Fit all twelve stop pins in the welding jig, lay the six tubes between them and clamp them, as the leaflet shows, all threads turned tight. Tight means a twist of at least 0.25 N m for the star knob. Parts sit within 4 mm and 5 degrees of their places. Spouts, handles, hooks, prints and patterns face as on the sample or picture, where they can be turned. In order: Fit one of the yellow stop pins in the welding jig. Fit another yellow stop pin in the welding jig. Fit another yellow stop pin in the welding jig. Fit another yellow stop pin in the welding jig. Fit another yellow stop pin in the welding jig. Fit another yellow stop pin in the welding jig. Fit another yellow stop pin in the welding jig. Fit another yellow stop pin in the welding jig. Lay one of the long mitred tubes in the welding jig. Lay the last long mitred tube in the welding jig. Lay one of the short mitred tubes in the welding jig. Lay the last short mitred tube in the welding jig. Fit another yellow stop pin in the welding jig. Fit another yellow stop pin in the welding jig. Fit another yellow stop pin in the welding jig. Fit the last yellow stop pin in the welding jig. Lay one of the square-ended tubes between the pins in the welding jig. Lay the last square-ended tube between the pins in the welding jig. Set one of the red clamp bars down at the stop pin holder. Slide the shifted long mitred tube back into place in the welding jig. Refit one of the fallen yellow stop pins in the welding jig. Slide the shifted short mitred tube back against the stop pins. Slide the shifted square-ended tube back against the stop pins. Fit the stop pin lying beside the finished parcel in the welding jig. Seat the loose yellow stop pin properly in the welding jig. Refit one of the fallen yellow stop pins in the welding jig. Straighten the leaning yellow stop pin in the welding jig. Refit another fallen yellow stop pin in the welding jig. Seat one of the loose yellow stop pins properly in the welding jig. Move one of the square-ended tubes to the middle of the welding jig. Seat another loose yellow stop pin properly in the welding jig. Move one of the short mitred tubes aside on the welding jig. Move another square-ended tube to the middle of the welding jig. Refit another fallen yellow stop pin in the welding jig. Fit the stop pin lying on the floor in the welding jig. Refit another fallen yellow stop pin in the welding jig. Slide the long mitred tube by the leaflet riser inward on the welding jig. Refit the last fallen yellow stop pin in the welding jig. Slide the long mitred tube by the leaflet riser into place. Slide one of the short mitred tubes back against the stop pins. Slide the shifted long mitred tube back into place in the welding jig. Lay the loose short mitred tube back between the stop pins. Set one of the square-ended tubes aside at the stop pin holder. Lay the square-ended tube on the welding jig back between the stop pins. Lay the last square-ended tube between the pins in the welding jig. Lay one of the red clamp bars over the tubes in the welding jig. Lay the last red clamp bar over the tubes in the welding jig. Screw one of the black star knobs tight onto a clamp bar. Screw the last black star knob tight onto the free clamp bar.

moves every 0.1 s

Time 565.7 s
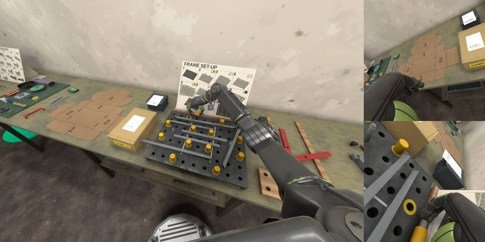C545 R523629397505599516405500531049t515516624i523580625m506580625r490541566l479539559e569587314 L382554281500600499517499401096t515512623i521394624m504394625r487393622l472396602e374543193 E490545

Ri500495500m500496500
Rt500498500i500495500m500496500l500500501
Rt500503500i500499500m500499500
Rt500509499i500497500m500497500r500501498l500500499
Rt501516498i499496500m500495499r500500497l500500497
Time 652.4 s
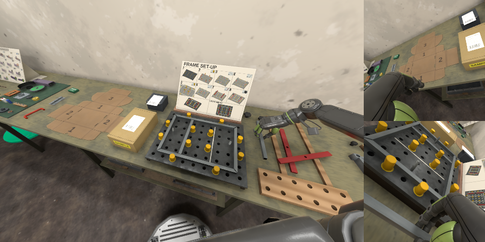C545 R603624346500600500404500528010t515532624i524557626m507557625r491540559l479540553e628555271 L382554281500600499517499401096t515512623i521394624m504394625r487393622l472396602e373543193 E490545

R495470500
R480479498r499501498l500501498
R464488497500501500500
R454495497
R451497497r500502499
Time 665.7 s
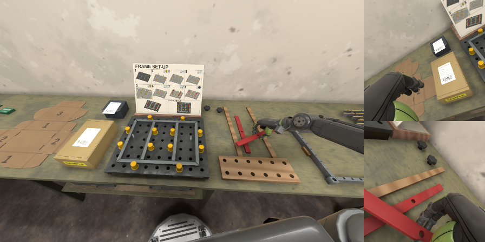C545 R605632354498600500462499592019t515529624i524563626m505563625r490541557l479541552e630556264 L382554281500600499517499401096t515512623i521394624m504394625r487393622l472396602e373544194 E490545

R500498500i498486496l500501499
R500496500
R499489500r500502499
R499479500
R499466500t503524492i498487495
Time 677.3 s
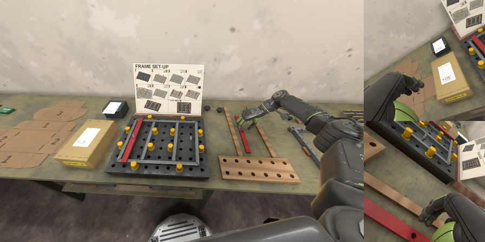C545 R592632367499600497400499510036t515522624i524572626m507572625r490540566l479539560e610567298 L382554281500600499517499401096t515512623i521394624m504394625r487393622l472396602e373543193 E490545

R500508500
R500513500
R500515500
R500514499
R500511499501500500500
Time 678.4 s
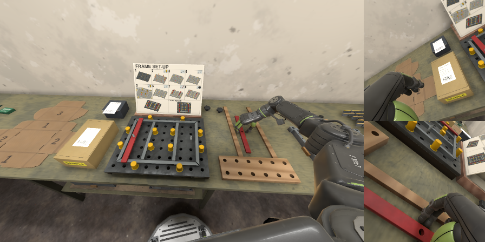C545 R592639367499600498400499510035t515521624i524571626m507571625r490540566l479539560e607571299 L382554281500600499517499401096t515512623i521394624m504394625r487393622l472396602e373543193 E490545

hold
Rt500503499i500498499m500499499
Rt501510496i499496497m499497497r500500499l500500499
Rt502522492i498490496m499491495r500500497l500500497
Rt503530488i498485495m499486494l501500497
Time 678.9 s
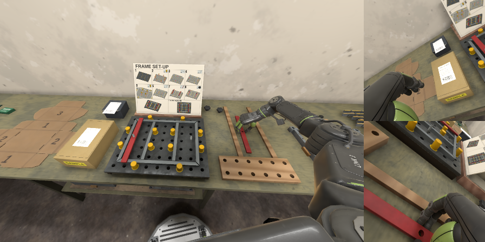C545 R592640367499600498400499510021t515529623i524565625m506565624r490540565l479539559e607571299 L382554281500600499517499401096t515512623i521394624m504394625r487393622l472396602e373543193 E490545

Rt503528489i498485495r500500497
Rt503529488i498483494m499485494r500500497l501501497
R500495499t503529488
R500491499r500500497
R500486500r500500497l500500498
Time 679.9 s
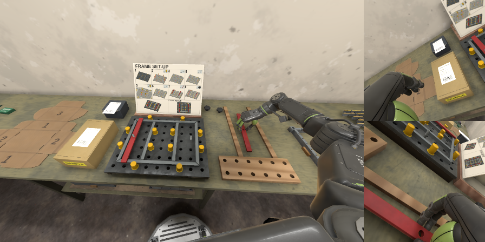C545 R592635367499600498400499510019t515530624i523564625m505564625r490541557l479540552e609569298 L382554281500600499517499401096t515512623i521394624m504394625r487393622l472396602e373543193 E490545

hold
R495495499
R490493499r500501499l500501499
R485493499500499501500
R482495499500498501500
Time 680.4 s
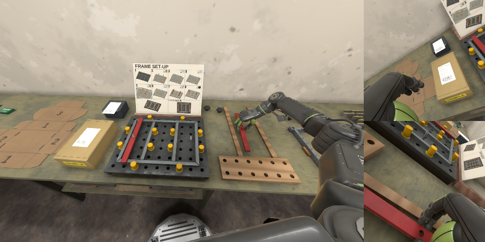C545 R588634367499600498400499509019t515530624i523564625m505564625r490542556l478541551e609569298 L382554281500600499517499401096t515512623i521394624m504394625r487393622l472396602e373543193 E490545

R480497499500497501500
R479498499500496501500
R481499499499497501500e495499505
R485501499499498501500e495499505
R492502499
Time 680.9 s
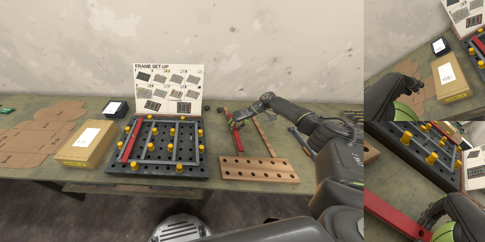C545 R578635367497600496400497504019t515530624i523564625m505564625r490542556l478542551e607569300 L382554281500600499517499401096t515512623i521394624m504394625r487393622l472396602e373543193 E490545

R497503499
R500501499
R500499499
hold
hold
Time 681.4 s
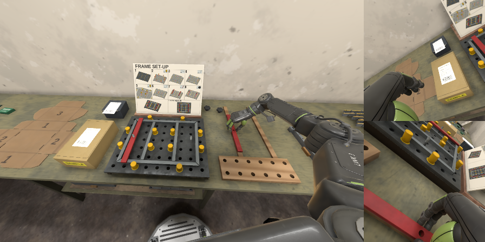C545 R578636367497600496400497504019t515530624i523564625m505564625r490542556l478542551e606570300 L382554281500600499517499401096t515512623i521394624m504394625r487393622l472396602e373543193 E490545

R500499499t501515495i499491497m500493497
Rt500501500i500499500m500499500
Rt500498500i500502500m500502500
Rt500496500i500504500m500504500
Rt500496500i500504500m500504500
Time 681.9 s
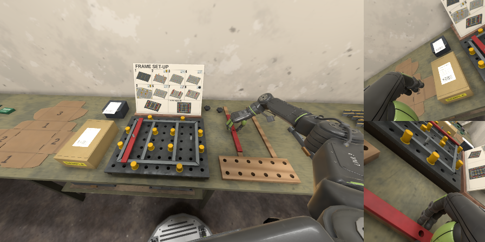C545 R577636367497600496400497504026t515526624i523567626m505567625r490542556l478542551e606570300 L382554281500600499517499401096t515512623i521394624m504394625r487393622l472396602e373543193 E490545

Rt500497500
Ri500502500r500498502l500499501
Rr500498506l500498505
Ri501501500m501501500l500499504
Rl501498504
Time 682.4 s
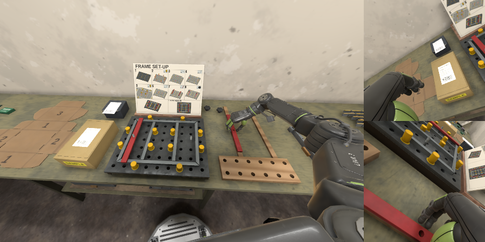C545 R578636367497600496400497504030t515524624i523570626m506569625r490540561l478540555e606570300 L382554281500600499517499401096t515512623i521394624m504394625r487393622l472396602e373543193 E490545

Rr500500502l501499504
R500500499501500499500r500500502l501499504
R500500500501501498500r500500502l500501503
R501500500r500500502l500500502
R501500500501501499500r500500502l500500501
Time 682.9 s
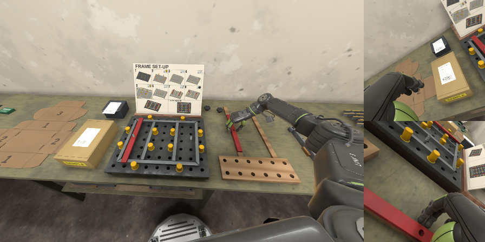C545 R578637367499600497400499505031t515524624i524570626m506570625r490540564l478539559e607570300 L382554281500600499517499401096t515512623i521394624m504394625r487393622l472396602e373543193 E490545

Rr500500502
R500499499
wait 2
Rt500510501i500494500m500495500
R500499499
Rt500506500i500494500m500495500
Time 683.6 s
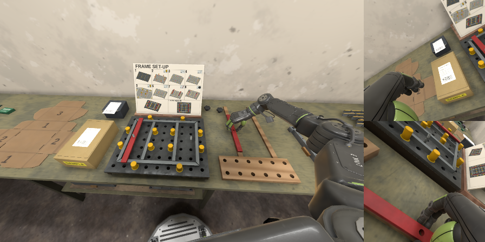C545 R578637367499600498400499505022t514529625i524566626m506567625r490540566l478539560e607570300 L382554281500600499517499401096t515512623i521394624m504394625r487393622l472396602e373543193 E490545

Ri500498499m500499499
Rt502514496i499492498m500494498r500500499l500500499
Rt503526490i498487495m499489495r500500497l501500497
Rt504534485i497482494m499484493
Rr500500497l501501497
Rr500500497l501501497
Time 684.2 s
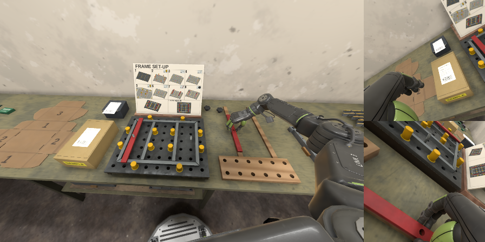C545 R578637367499600498400499505019t514531624i523565625m506565625r490540563l479539557e607570300 L382554281500600499517499401096t515512623i521394624m504394625r487393622l472396602e373543193 E490545

hold
R500496499r500500497l500500498
R500491499r500501497l500500498
R500487500
R500484500t504531486r500501498l500501498
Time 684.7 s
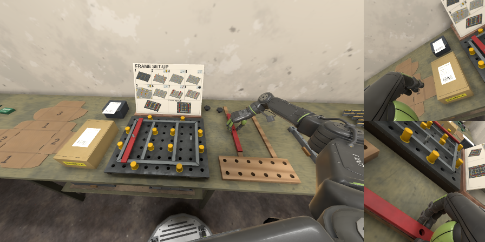C545 R578635367499600498400499505019t514531624i523565626m506565625r490541559l479540553e608569299 L382554281500600499517499401096t515512623i521394624m504394625r487393622l472396602e373543193 E490545

R500485499
Rt504531487r500501498
R500495499
Rl500501499
Rt504530487m499485494r499501499
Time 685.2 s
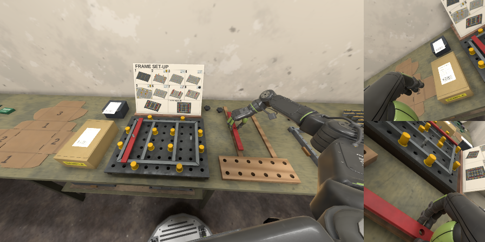C545 R578632367499600498400499505019t514531624i523565626m506565625r490542557l478541552e609568299 L382554281500600499517499401096t515512623i521394624m504394625r487393622l472396602e373543193 E490545

R499493499
R500486499
R500474499
R500463499
R496456497t503529488i498483494m500486494r500501500e506482498
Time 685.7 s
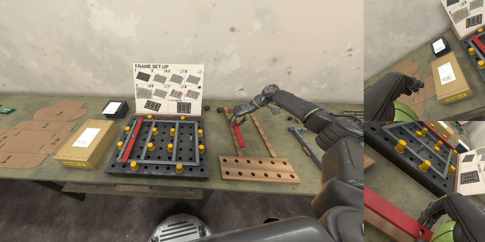C545 R578623367499600498400499505019t514531624i523565626m506565625r490542556l478542551e610565298 L382554281500600499517499401096t515512623i521394624m504394625r487393622l472396602e373543193 E490545

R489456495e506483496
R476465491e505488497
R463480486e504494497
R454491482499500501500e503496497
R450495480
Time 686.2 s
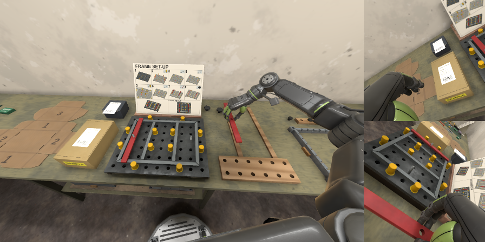C545 R563609362499600497400499505019t514531624i523565626m506565625r490543556l478542551e613559296 L382554281500600499517499401096t515512623i521394624m504394625r487393622l472396602e373543193 E490545

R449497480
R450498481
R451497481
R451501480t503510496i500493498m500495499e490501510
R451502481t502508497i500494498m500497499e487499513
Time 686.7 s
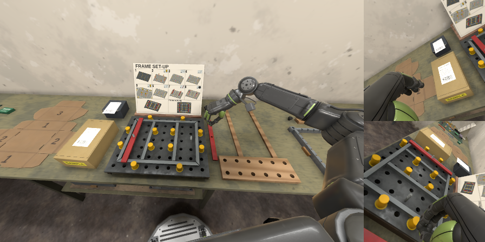C545 R536609353499600497400499505000t515549618i522556623m506555621r490543556l478542551e610560299 L382554281500600499517499401096t515512623i521394624m504394625r487393622l472396602e373543193 E490545

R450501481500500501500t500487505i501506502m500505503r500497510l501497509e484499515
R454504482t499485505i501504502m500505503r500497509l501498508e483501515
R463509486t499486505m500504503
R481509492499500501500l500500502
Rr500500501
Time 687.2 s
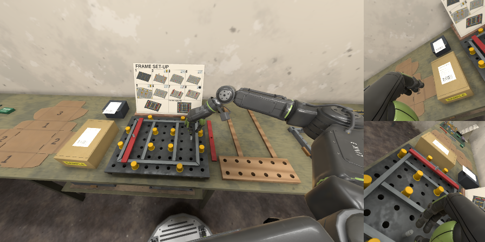C545 R515612345498600496400498505010t515534624i524560625m506560625r490540565l479539559e603561306 L382554281500600499517499401096t515512623i521394624m504394625r487393622l472396602e374543193 E490545

Rr500500501
Rt500495500i500505500m500505500
R506500501501500500500t500489500i500511500m500512500
R513500503502500499500
R525501507504500499500
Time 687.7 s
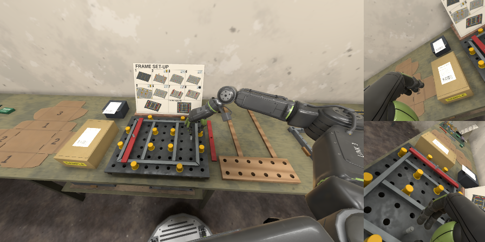C545 R518613346498600497400498505029t515525625i524569625m506569625r490540566l479539559e604561305 L382554281500600499517499401096t515512623i521394624m504394625r487393622l472396602e374543193 E490545

R536502511506501499500
R543504514508501499500
R545504515508501499500
R544506515508501499500
R542510514507500499500e514499484
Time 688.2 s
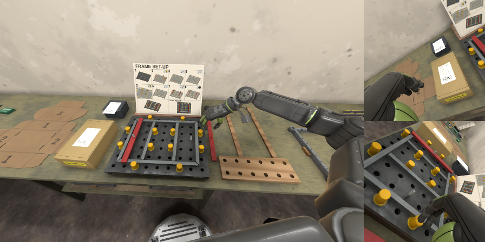C545 R539615354500599511400499507033t515523624i524571625m506572625r490540566l479539559e614561295 L382554281500600499517499401096t515512623i521394624m504394625r487393622l472396602e373543193 E490545

R532519510506500499500
R521526507504501499500
R511531503
R505531502501500500500
R501526500
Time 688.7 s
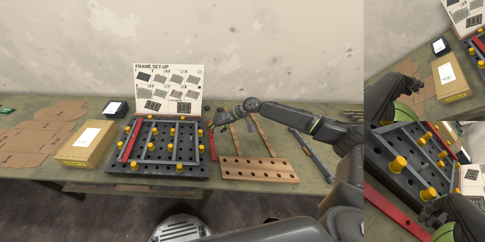C545 R549627357501599516400500507033t515523624i524571625m506572625r490540566l479539559e616565292 L382554281500600499517499401096t515512623i521394624m504394625r487393622l472396602e373543193 E490545

R500517499
R499508499
R500503499
hold
hold
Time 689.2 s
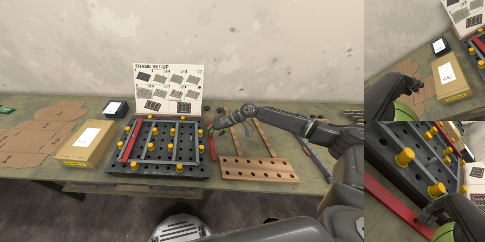C545 R549634357501599517400500507033t515523624i524571625m506572625r490540566l479539559e615567292 L382554281500600499517499401096t515512623i521394624m504394625r487393622l472396602e373543193 E490545

R500501500
R500504500
R500506500
R500506500
R500504500
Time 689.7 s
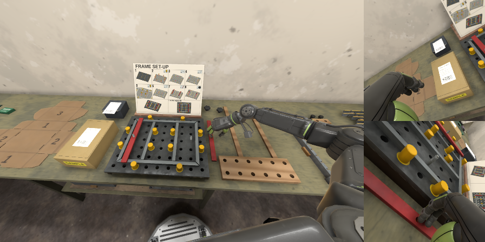C545 R549636358501599517400500507033t515523624i524571625m506572625r490540566l479539559e615568292 L382554281500600499517499401096t515512623i521394624m504394625r487393622l472396602e373543193 E490545

R500502500
R501501503
R501500506
R502499509
R503499510i499500500
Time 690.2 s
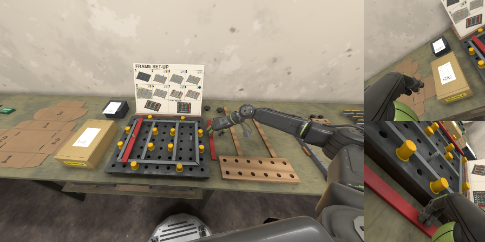C545 R550637360501599517400500507034t515523624i524571625m506572625r490540566l479539559e613569294 L382554281500600499517499401096t515512623i521394624m504394625r487393622l472396602e373543193 E490545

R503499510
R503499510i499500500
R504499509
R507499507e497497505
R509499504
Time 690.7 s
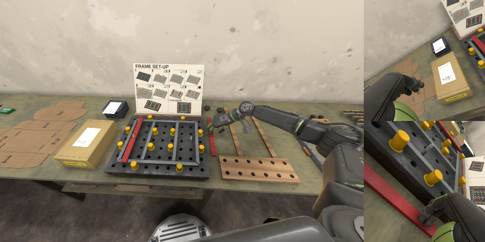C545 R552637365501599517400500507034t515523624i524572625m506572625r490540566l479539559e611569296 L382554281500600499517499401096t515512623i521394624m504394625r487393622l472396602e373543193 E490545

R510499503i499499500
R510500502i499498500
R510500501i499497500
R507498501i499495500
R503495500499500499500i499493499
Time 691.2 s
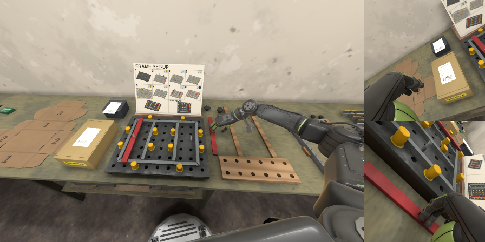C545 R556637366501599517400499507036t515523624i524575626m506572625r490540566l479539559e612569295 L382554281500600499517499401096t515512623i521394624m504394625r487393622l472396602e374543193 E490545

R498494499496500500500i499493499
R493495498493500501500i500496499
R489496498490500501500i501501500
R487497497489499501500i501502500
R489498497491499501500
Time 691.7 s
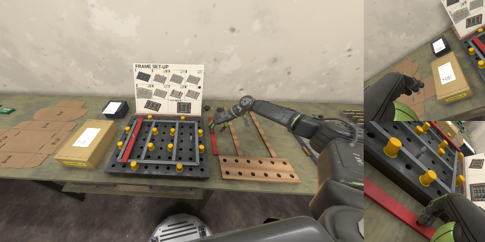C545 R552635365500600505400500507033t515522624i523570625m506572625r490540566l479539559e607569300 L382554281500600499517499401096t515512623i521394624m504394625r487393622l472396602e373543193 E490545

R494499498494500501500
R498499499497500500500
hold
hold
hold
hold
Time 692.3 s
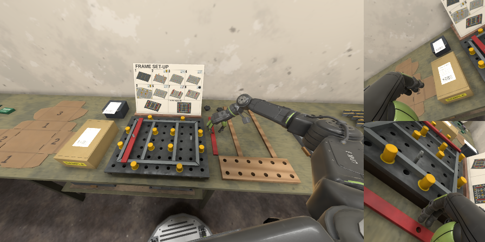C545 R550635364499600498400499506034t515523624i524571625m506572625r490540566l479539559e605569302 L382554281500600499517499401096t515512623i521394624m504394625r487393622l472396602e373543193 E490545

R498500500500500502500
R496502500500500504500
R496505500500500504500
R498507500500500503500
R499507500
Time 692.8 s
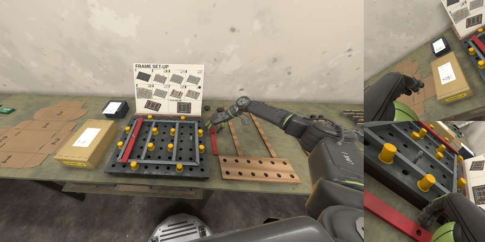C545 R548637364494600497400494506034t515523624i524571625m506572625r490540566l479539559e604572302 L382554281500600499517499401096t515512623i521394624m504394625r487393622l472396602e373543193 E490545

R500507499
R502504499500500498500
R504501499500500497500
R505499499500500497500
R506500499500500497500
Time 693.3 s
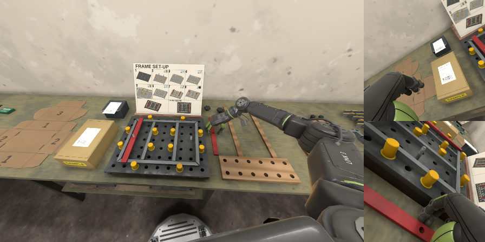C545 R549639364498600497400498506035t515523624i524572625m506572625r490540566l479539559e604572302 L382554281500600499517499401096t515512623i521394624m504394625r487393622l472396602e374543193 E490545

R503500499m500499500
R500500499
R498501499m501498500
R498502500
Rm501500500
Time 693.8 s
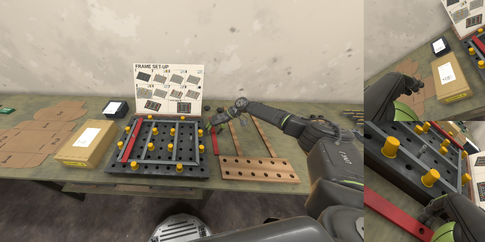C545 R549640365499600497400499506034t515522625i524571625m507571625r490540566l479539559e604572303 L382554281500600499517499401096t515512623i521394624m504394625r487393622l472396602e373543193 E490545

Rm500501500
hold
R500501499m499500500
hold
R500500499
R499499499
hold
R498499500
R499500500
